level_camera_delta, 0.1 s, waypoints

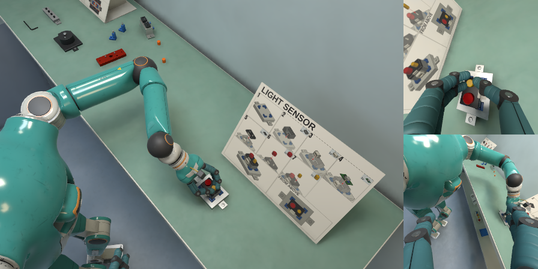R -224 698 127, -19 51 84, 83 -37 41, 126, tips 0 -75 146, 12 74 147, -12 74 147. L 38 887 419, 63 75 -18, -60 33 -73, 5, tips 0 12 145, 12 -9 145, -12 -13 147. Base. Camera 956, 0 82 57, 100 0 0

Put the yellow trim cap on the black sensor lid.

L500502500499500500495t500497499i500500500m500506498 B500500500
